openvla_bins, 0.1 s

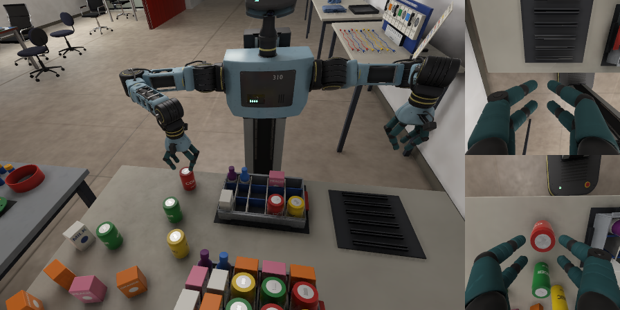R -180 33 861, 6 75 65, 98 7 -17, 48, tips 19 -33 130, 19 32 131, -19 32 131, -19 -32 131. L 514 -39 716, 6 75 66, -98 -7 18, 14, tips 18 15 131, 19 -15 131, -19 -16 131, -19 15 131. Base. Camera 703, -6 -75 -66

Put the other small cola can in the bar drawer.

128 131 131 128 128 128 112 128 128 128 128 128 128 128 128 128 128 128 128 128 128 128 128 128 128 32 128 128 128 128 128 128 128 128 128 128 128 128 128 128 128
